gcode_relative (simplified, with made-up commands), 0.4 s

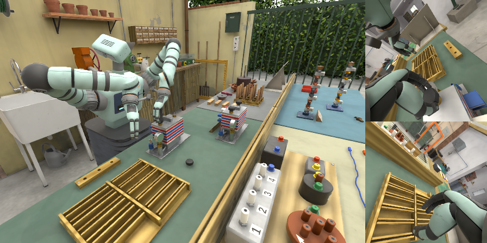R 495 -263 206, -6 -14 -99, 77 -64 4, 38, tips 12 14 104, 20 64 105, 5 65 105. L 449 -65 179, 0 0 -100, -32 95 0, 30, tips 12 -18 104, 20 -60 105, 5 -61 105. Base. Camera 989 -634 537, -52 74 -44, 83 56 -3

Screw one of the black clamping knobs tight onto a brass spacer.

T1 G91 G1 X0.1 Y0.3 Z0.0 A0.0 B0.0 C0.0 S37.7
T2 G91 G1 X0.9 Y0.6 Z-0.7 A0.5 B-0.1 C-38.3 S14.2
T2 M100 (thumb) 1.2 -8.2 -4.9
T2 M100 (index) -0.4 3.1 -1.6
T2 M100 (middle) -0.1 2.2 -0.6
